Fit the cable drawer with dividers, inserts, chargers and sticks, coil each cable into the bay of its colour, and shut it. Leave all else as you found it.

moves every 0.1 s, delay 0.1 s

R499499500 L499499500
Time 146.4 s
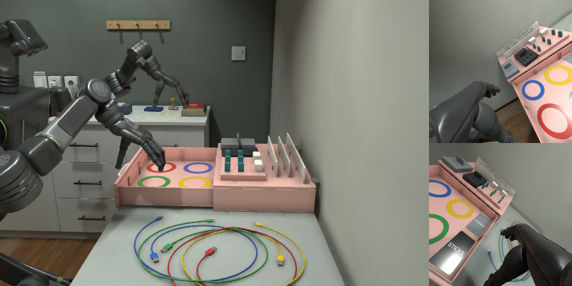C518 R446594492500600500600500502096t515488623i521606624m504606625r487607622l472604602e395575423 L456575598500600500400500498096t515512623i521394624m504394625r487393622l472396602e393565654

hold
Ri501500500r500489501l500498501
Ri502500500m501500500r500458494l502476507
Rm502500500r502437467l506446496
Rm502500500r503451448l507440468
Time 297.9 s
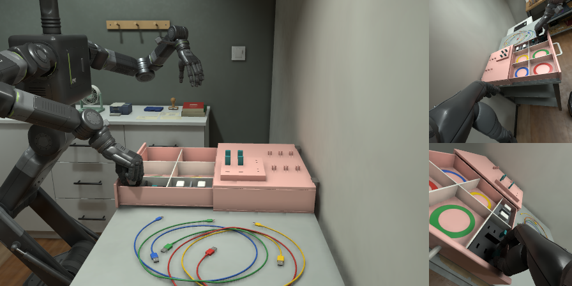C518 R436616508504600498600496497004t514533624i516559625m506545563r490543556l478542551e355534464 L469561650500600500447500585096t515512623i521394624m504394625r487393622l472396602e412556715

R502500501
R502498501
R500499501
R500500501
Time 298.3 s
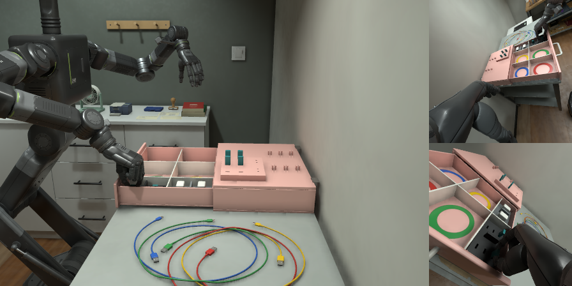C518 R436616507504600498600496496003t515533624i519559625m506545563r490543556l478542551e355535464 L469561650500600500447500585096t515512623i521394624m504394625r487393622l472396602e412556715

R499501501
R499502502t504525490i501476489
R499502501
R500502501
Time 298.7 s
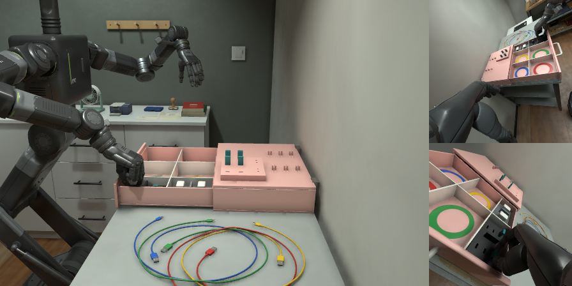C518 R436616507504600498600496497003t515533624i518559625m506545563r490543556l478542551e355534464 L469561650500600500447500585096t515512623i521394624m504394625r487393622l472396602e412556715

R501501501
R502500500
R502500499
R502499498
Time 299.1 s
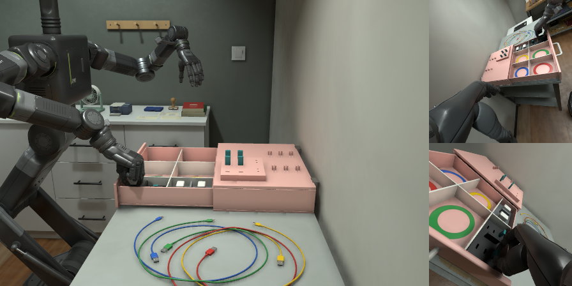C518 R437616508504600498600496497004t515533624i517559625m506545563r490543556l478542551e355535464 L469561650500600500447500585096t515512623i521394624m504394625r487393622l472396602e412556715

R501498498
R501499498
R501498499
R500498499
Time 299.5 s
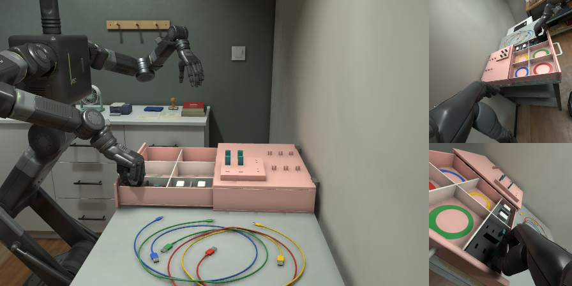C518 R437616507504600498600496497004t516533624i517559625m506545563r490543556l478542551e355535464 L469561650500600500447500585096t515512623i521394624m504394625r487393622l472396602e412556715

R499499499
hold
R500502500
R500502500
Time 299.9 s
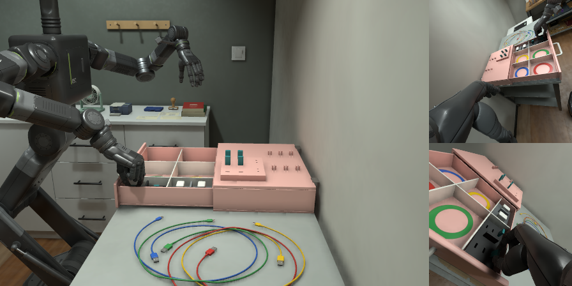C518 R437616507504600499600496497004t516533624i517559625m506545563r490543556l478542551e355534464 L469561650500600500447500585096t515512623i521394624m504394625r487393622l472396602e412556715

R500503500
hold
R499502500
R497500499
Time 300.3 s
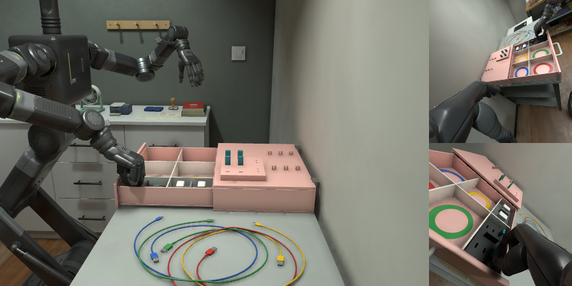C518 R437616507504600499600496497004t516533624i517559625m506545563r490543556l478542551e355535464 L469561650500600500447500585096t515512623i521394624m504394625r487393622l472396602e412556715

hold
hold
R499500499
hold
hold
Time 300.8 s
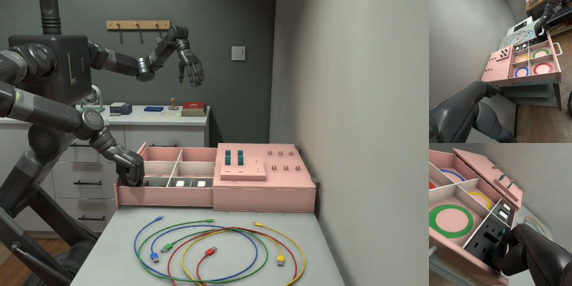C518 R437616507504600499600496497004t516533624i517559625m506545563r490543556l478542551e354534464 L469561650500600500447500585096t515512623i521394624m504394625r487393622l472396602e412556715

R501500499t503521492i503480492
Rt501509497i501491497
R502499500t499500500i499500500
R501499500t499499500i499501500
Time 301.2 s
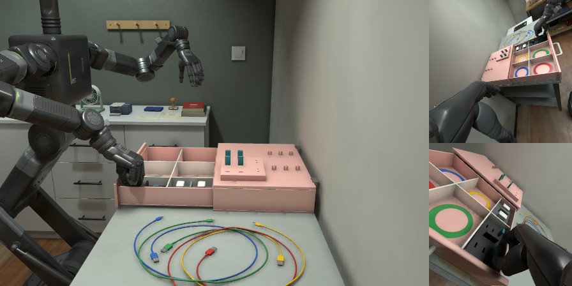C518 R437616506504600499600496497005t517532624i517559625m506545563r490543556l478542551e354534464 L469561650500600500447500585096t515512623i521394624m504394625r487393622l472396602e412556715

Rt500499500i500502500
Rt500499500i500502500
Rt500498500i500503500
Rt500497500
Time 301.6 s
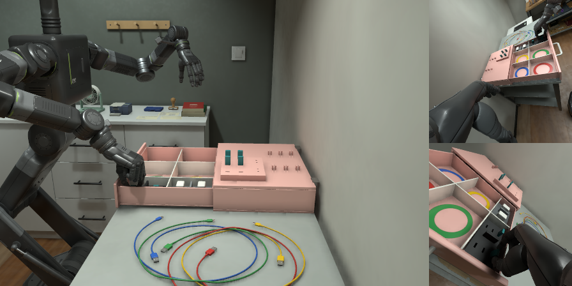C518 R437616506504600498600496497008t516530624i516562625m506545563r490543556l478542551e355534464 L469561650500600500447500585096t515512623i521394624m504394625r487393622l472396602e412556715

Rt500498500m500500502r500499502l500499501
Rt499500500i499501500m500499507r500498504l500500503
Rt499500500i499501500m500498508r500499503l500499504
Ri499501500m500498505r500499506l501497504
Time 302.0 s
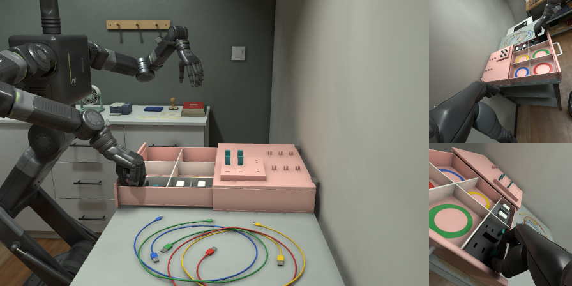C518 R437616506504600498600496497011t516528624i516564626m506544567r490541559l478541553e355534464 L469561650500600500447500585096t515512623i521394624m504394625r487393622l472396602e412556715

R500496500t499498500i499503500m500499503l501498505
R500491500m500500502r500499505
R508485503m500500502r500500502
R522483507m500501502r500500502l501500501
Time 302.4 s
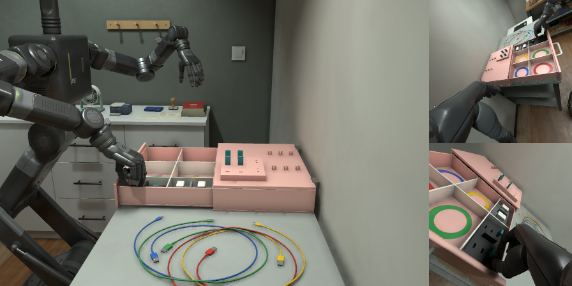C518 R437614506504600498600496497013t515527624i515567626m507542572r490540565l478539558e354533464 L469561650500600500447500585096t515512623i521394624m504394625r487393622l472396602e412556715

R538482511501500500500
R548483512
R552482513500501499500m500501501
R553482514500501499500
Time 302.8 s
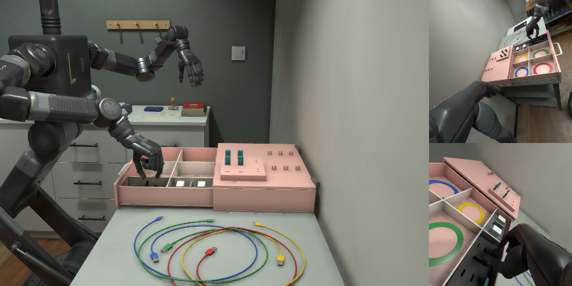C518 R455607510504600499600496496014t515526624i515568626m507543574r490540566l479539559e365545466 L469561650500600500447500585096t515512623i521394624m504394625r487393622l472396602e412556715

R553482514
R554482514
R553482514500500499500
R552483514
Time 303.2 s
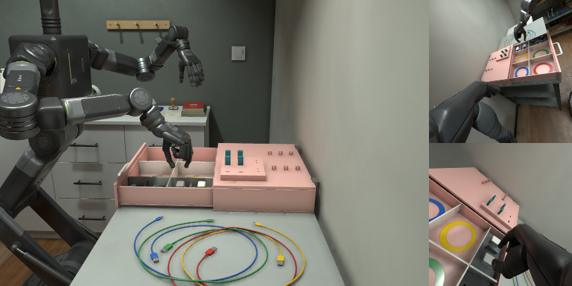C518 R476600516504600500600496496014t515526624i515568626m507544574r490540566l479539559e383555474 L469561650500600500447500585096t515512623i521394624m504394625r487393622l472396602e412556715

R552483514500501499500
R553482514
R550482513
R546484512
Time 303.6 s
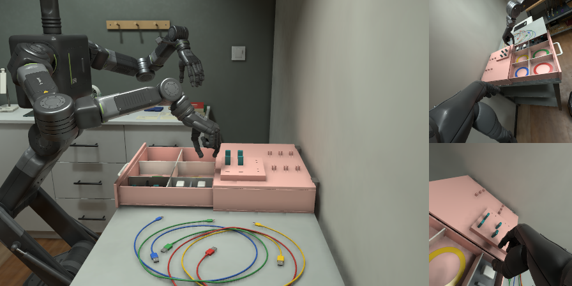C518 R495595520504600500600496495014t515526624i515568626m507544574r490540566l479539559e397557482 L469561650500600500447500585096t515512623i521394624m504394625r487393622l472396602e412556715

R535490509
R522497506500500498500
R509502502
hold
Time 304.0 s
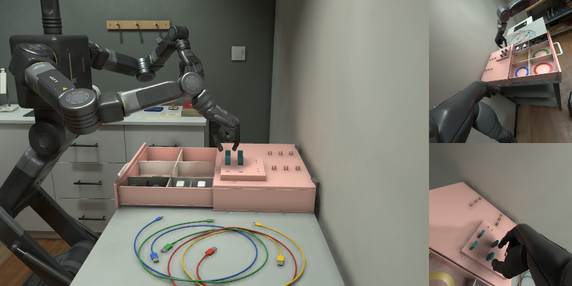C518 R508592524505600500600495495014t515526624i515568626m507544574r490540566l479539559e409556492 L469561650500600500447500585096t515512623i521394624m504394625r487393622l472396602e412556715

hold
hold
hold
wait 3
R498499499
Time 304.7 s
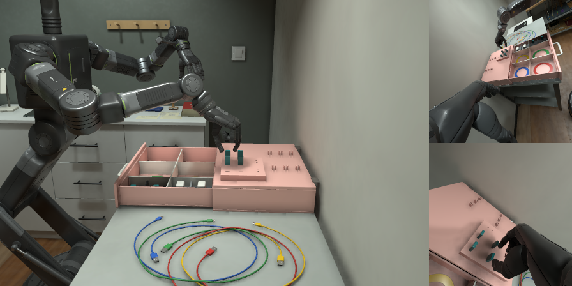C518 R508592524506600500600494495014t515526624i515568626m507544574r490540566l479539559e410556492 L469561650500600500447500585096t515512623i521394624m504394625r487393622l472396602e412556715

hold
hold
hold
R499505501500501500500
R499511501
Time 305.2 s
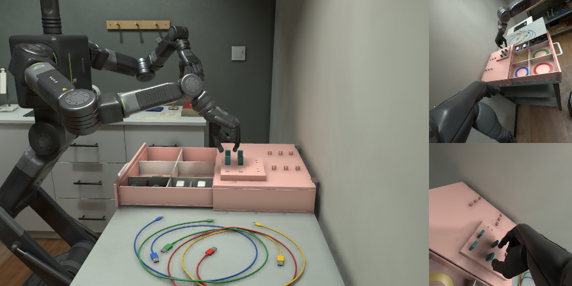C518 R508592523506600500600494495014t515526624i515568626m507544574r490540566l479539559e409556492 L469561650500600500447500585096t515512623i521394624m504394625r487393622l472396602e412556715

R499515501
R499513500
R499509500
hold
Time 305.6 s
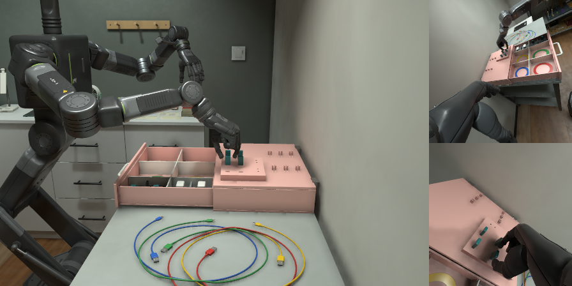C518 R508598524506600500600494494014t515526624i515568626m507544574r490540566l479539559e409558492 L469561650500600500447500585096t515512623i521394624m504394625r487393622l472396602e412556715

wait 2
Rt500505500i500494500
hold
Ri501494500
Rt500504500i501494500
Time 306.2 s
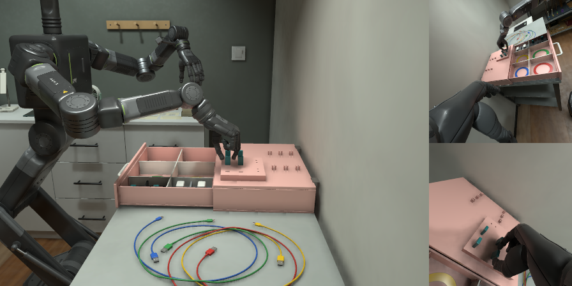C518 R508599524506600500600494494008t515530624i515563626m507544574r490540566l479539559e409559492 L469561650500600500447500585096t515512623i521394624m504394625r487393622l472396602e412556715

Rt500504500i501494500
Rt500501500i500497499
Rt501506498i501493497m500500499r500500499
Rt501510497i501490496m500500497r500500497l500500498
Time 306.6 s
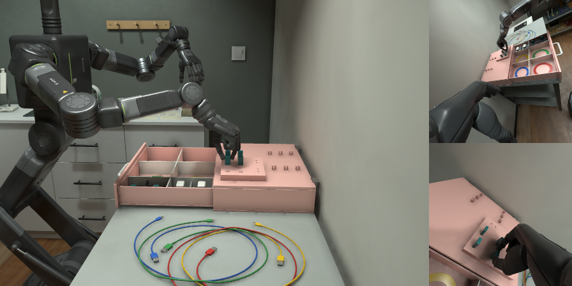C518 R508599524506600500600494494006t515531625i516560626m507544574r490540566l479539559e409559492 L469561650500600500447500585096t515512623i521394624m504394625r487393622l472396602e412556715

Rt502513496i502489496l501500497
Rt501513496m500500497r500500497
Ri502489496m500500497r500500497l501501497
Rm500500497r500500497
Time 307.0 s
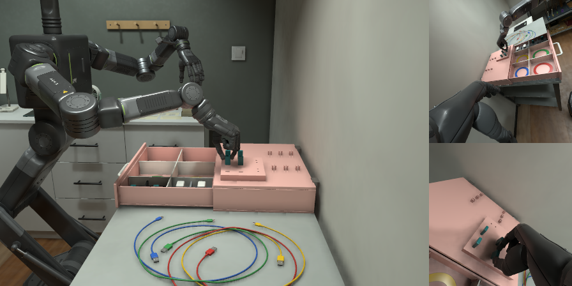C518 R508599524506600500600494494004t515532624i516559625m507544571r490540563l479539556e409559492 L469561650500600500447500585096t515512623i521394624m504394625r487393622l472396602e412556715

Rm500500497r500500497l500500498
Rt501511497m500500497r500501497l500500498
R499495500
R499489500m500500497r500501497l500501498
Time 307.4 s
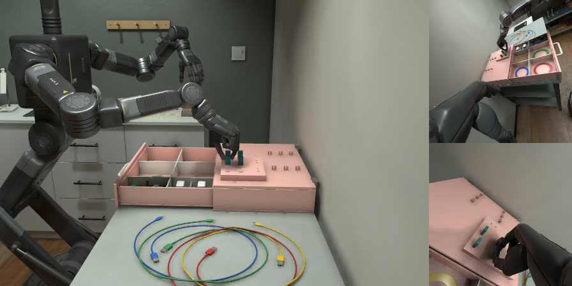C518 R508599524506600500600494494004t515532624i516559625m507544567r490541559l479540553e409559492 L469561650500600500447500585096t515512623i521394624m504394625r487393622l472396602e412556715

R491484499
R478484496t502512497m500500497r500501498
R462491492500499501500
R450501489m500501499r500501499l500501499
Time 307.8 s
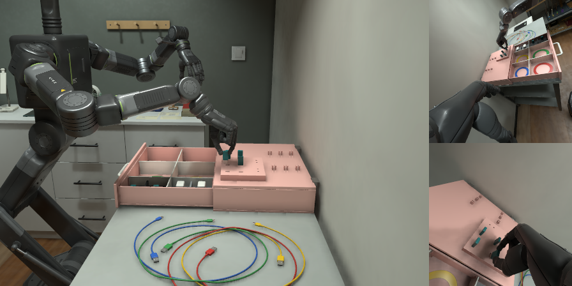C518 R505594523506600500600494494005t515532624i516559625m507544564r490541557l478541552e407557489 L469561650500600500447500585096t515512623i521394624m504394625r487393622l472396602e412556715

R443509488500498501500
R441513488
R441513489
R442513489500499500500
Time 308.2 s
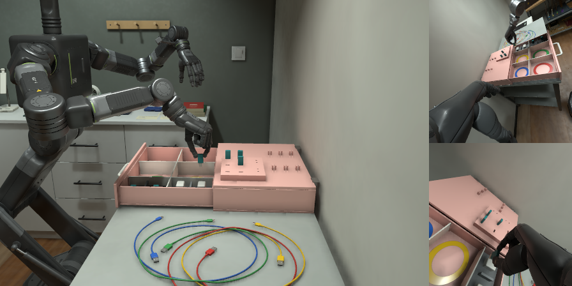C518 R484596519505600499600495496005t515532624i516559625m507545563r490542556l478542551e390556477 L469561650500600500447500585096t515512623i521394624m504394625r487393622l472396602e412556715

R445513489500498500500
R449514490
R457516492
R469519495
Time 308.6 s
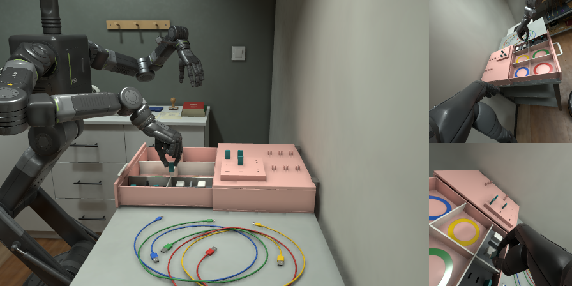C518 R462602515506600499600494498005t515532624i516559625m507545563r490542556l478542551e372549468 L469561650500600500447500585096t515512623i521394624m504394625r487393622l472396602e412556715

R482521497
R492519499
R498513500
R500507500
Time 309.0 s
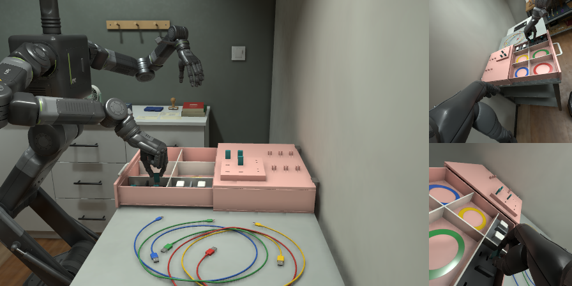C518 R454610513506600500600494498005t515532624i516559625m507545563r490542556l478542551e365546466 L469561650500600500447500585096t515512623i521394624m504394625r487393622l472396602e412556715

hold
hold
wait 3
R501498501
hold
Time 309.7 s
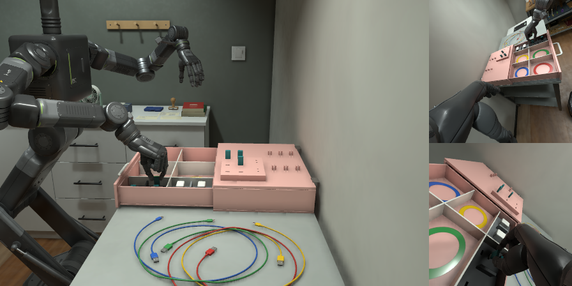C518 R454612513505600500600495498005t515532624i516559625m507545563r490542556l478542551e365547466 L469561650500600500447500585096t515512623i521394624m504394625r487393622l472396602e412556715

hold
hold
Rt501512496i502489497r499501500l501499502
hold
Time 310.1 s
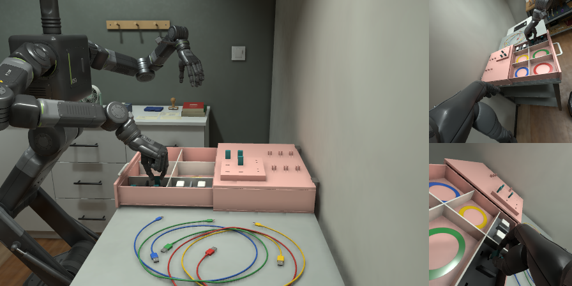C518 R454611513505600500600495498005t515532624i516559625m507545563r490542556l478541551e366547467 L469561650500600500447500585096t515512623i521394624m504394625r487393622l472396602e412556715

hold
Ri501488496l501499501
hold
hold
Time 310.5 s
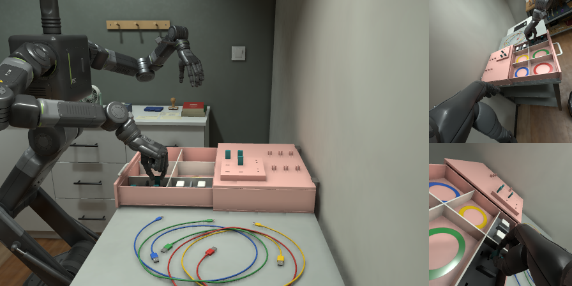C518 R454611513505600500600495498005t515533624i516560626m507545563r490543556l479540553e366547467 L469561650500600500447500585096t515512623i521394624m504394625r487393622l472396602e412556715

hold
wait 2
R499501500
R499503500501500500500
R499505500
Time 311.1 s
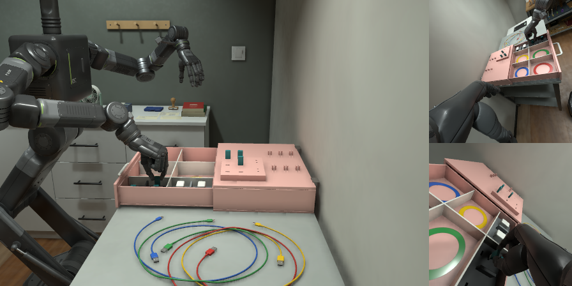C518 R454612513505600500600495498005t515533624i516560626m507545563r490543556l479540553e365547467 L469561650500600500447500585096t515512623i521394624m504394625r487393622l472396602e412556715

R500505500
R500506500
R499506500
R499506501
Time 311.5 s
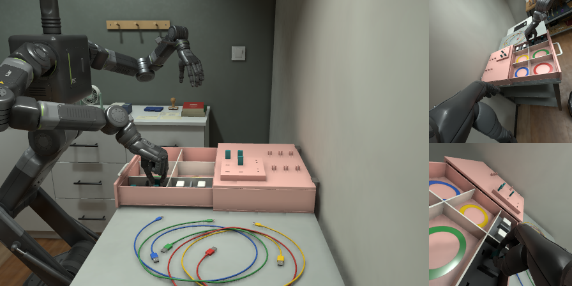C518 R454614513505600501600495498005t515533624i516560626m507545563r490543556l479540553e366548467 L469561650500600500447500585096t515512623i521394624m504394625r487393622l472396602e412556715

R499505501
R500504501
hold
hold
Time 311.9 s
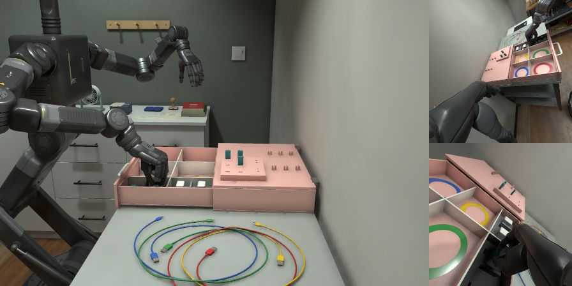C518 R454616513506600501600494498005t515533624i516560626m507545563r490543556l479540553e366549467 L469561650500600500447500585096t515512623i521394624m504394625r487393622l472396602e412556715

hold
Rt500507498i501493498l500499501
R499499501t500501500i500499500l500500501
Rt500499500i500501500l500501500
Rt500499500i500501500l500501500
R500499500t500498500i500502500
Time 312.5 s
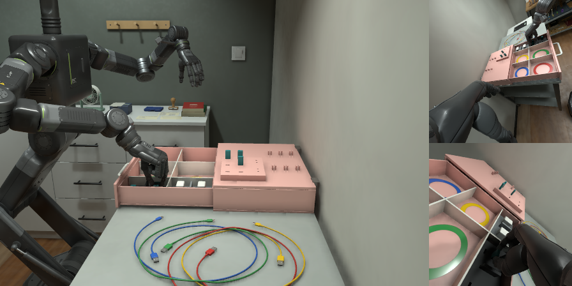C518 R454616513505600500600495498007t515531624i515561626m507545563r489543556l478540553e366549467 L469561650500600500447500585096t515512623i521394624m504394625r487393622l472396602e412556715

Rt500498500i499502500
Rt500497500i499503500
Rt501499500i500503500m500498503r500498503l501500502
Rt500499500m500499503r500499503l500500503
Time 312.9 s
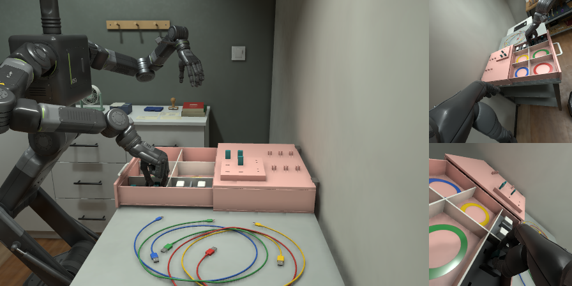C518 R454616513505600501600495498011t515528624i515564626m507545563r489543556l478540553e366549467 L469561650500600500447500585096t515512623i521394624m504394625r487393622l472396602e412556715

R499495501t500498500i500503499m499499507r500498506l501500503
R499489501m499500505r500499504l500500503
R509484502r500500504
R525482504m500500502r500500502l500500502
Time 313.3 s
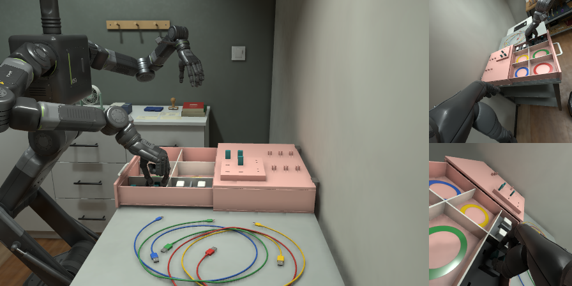C518 R454614513505600501600495498013t515527624i515567625m506544570r490541562l478540557e366548467 L469561650500600500447500585096t515512623i521394624m504394625r487393622l472396602e412556715

R540481507m500500502r500500502
R551479509m500500502r500500502l501500501
R554480510500501500500m500500502
R555480510m500500502r500499501l501499501
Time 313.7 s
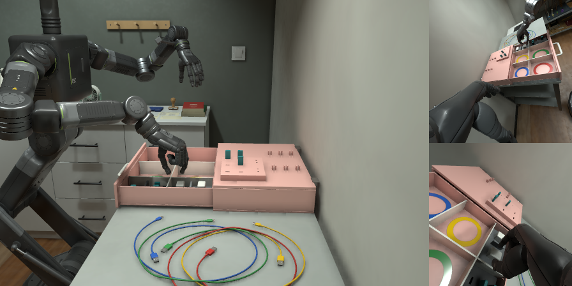C518 R470606516505600501600495498014t515527624i515568625m506543572r490541565l478540559e376553470 L469561650500600500447500585096t515512623i521394624m504394625r487393622l472396602e412556715

R555479510m500500502
R556479510499501499500
R555479510
R554480510
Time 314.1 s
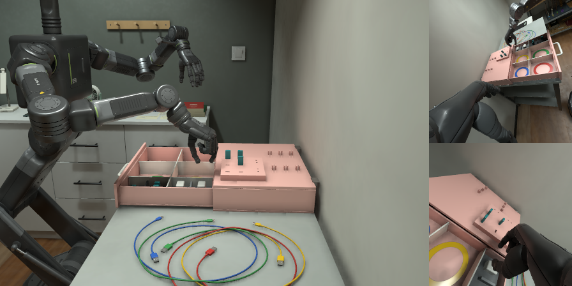C518 R493599519505600501600495497014t515526624i515568625m506543574r490540566l479539560e394558480 L469561650500600500447500585096t515512623i521394624m504394625r487393622l472396602e412556715

R552480509
R548482508499501499500
R538487506
R524496504
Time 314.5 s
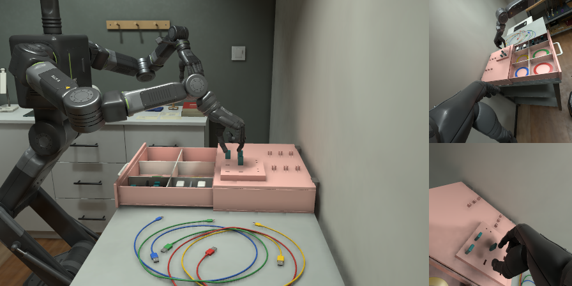C518 R515591523505600500600495496014t515526624i515568625m506543574r490540566l479539560e415554496 L469561650500600500447500585096t515512623i521394624m504394625r487393622l472396602e412556715

R511502501500501499500
hold
hold
hold
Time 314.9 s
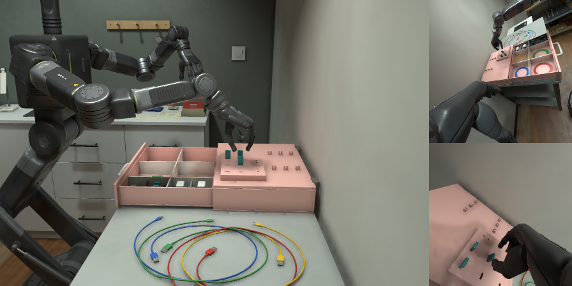C518 R518592524505600500600495495014t515526624i515568625m506543574r490540566l479539560e417554499 L469561650500600500447500585096t515512623i521394624m504394625r487393622l472396602e412556715

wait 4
R499499499
hold
hold
hold
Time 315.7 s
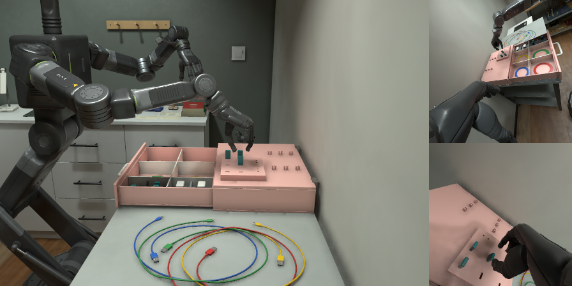C518 R518592523506600500600494495014t515526624i515568625m506543574r490540566l479539560e417554499 L469561650500600500447500585096t515512623i521394624m504394625r487393622l472396602e412556715

R499502500
R499505499
R499511499
R499513499
R499512500
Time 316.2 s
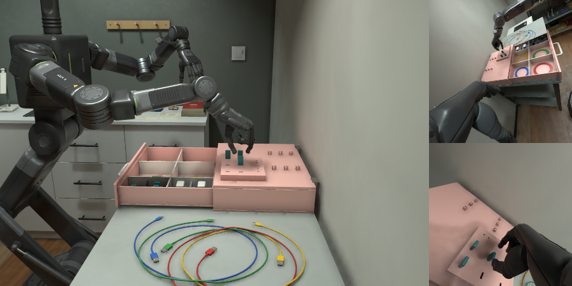C518 R518594523506600500600494495014t515526624i515568625m506543574r490540566l479539560e416555499 L469561650500600500447500585096t515512623i521394624m504394625r487393622l472396602e412556715

R499508500
hold
hold
R499499500
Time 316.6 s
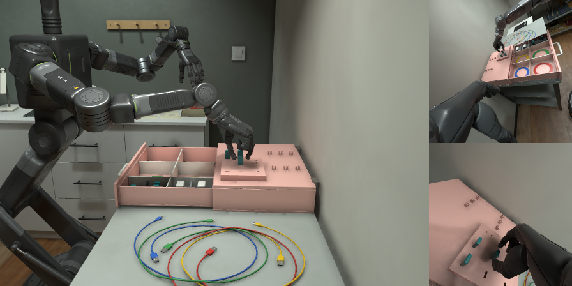C518 R518599523505600500600495495014t515526624i515568625m506543574r490540566l479539560e416557499 L469561650500600500447500585096t515512623i521394624m504394625r487393622l472396602e412556715

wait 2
Rt500504500i500496500
hold
Rt500504500i500496500
Rt500504500i500496500
Ri500496500
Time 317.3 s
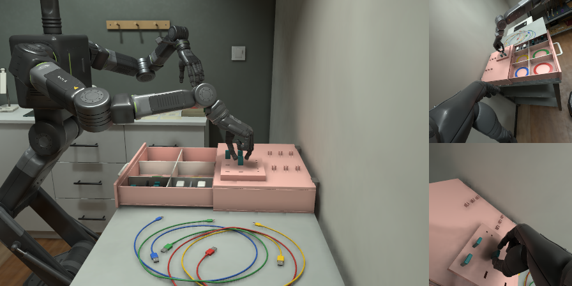C518 R518599523506600500600494495008t515530624i515564625m506543574r490540566l479539560e416557499 L469561650500600500447500585096t515512623i521394624m504394625r487393622l472396602e412556715

Rt500504500i500496500
Rt500501500i500499500
Rt501505498i501495498m500500499r500500499l500500499
Rt501510497i502491497m500500497r500500497l501500497
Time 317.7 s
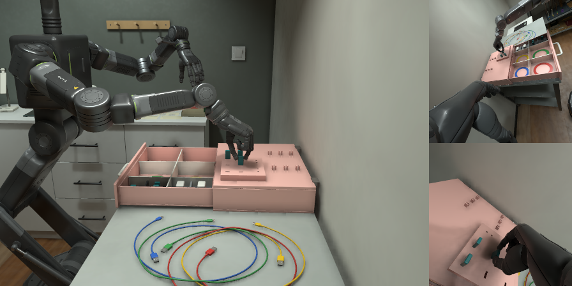C518 R518599523506600500600494495005t515532625i515562626m506543574r490540566l479539559e416557499 L469561650500600500447500585096t515512623i521394624m504394625r487393622l472396602e412556715

Rt501511496i502490496
Ri501490497m500500497r500500497l501501497
Rt501511497m500500497r500500497
Rm500500497l500500498
